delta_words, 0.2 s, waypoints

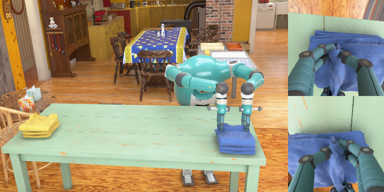R 411 811 1565, -3 98 -20, 13 20 97, 3, tips 0 -9 143, 12 11 145, -12 10 146. L 551 812 1550, -2 98 -19, -13 -19 -97, 2, tips 0 7 143, 12 -10 145, -12 -13 146. Base. Camera 1661, -2 35 94, 100 4 0

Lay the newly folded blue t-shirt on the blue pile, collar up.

R down 4 away 3 tipaway 1 close 2t500517491i500486494m500485493 L down 4 away 2 tipaway 1 close 2t500484492i500515493m500516493 B500500500
